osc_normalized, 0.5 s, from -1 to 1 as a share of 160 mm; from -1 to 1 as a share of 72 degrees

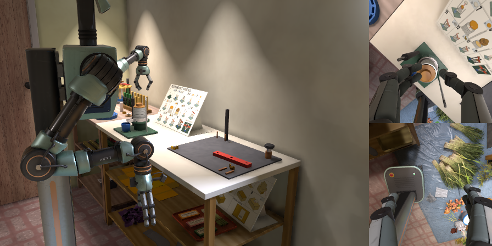R 185 -261 825, 0 -6 -100, 1 -100 6, 126, tips 0 -75 146, 12 74 147, -12 74 147. L 422 756 1098, 4 10 -99, 87 -50 -2, 34, tips 0 26 145, 12 -25 146, -12 -25 147. Base. Camera -26 -1238 1426, 33 90 -27, 94 -34 1

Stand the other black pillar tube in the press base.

[0.000, 0.000, 0.000, 0.000, 0.000, 0.000, -1.00, 0.000, 0.000, 0.000, 0.000, 0.000, 0.000, 0.000, 0.000, 0.000, 0.515, -0.456, -0.124, 0.002, -0.011, -0.253, 0.46, 0.000, 0.000, 0.000, 0.000, 0.000, 0.000, 0.000, 0.000, 0.000, 0.000, 0.000, 0.000]
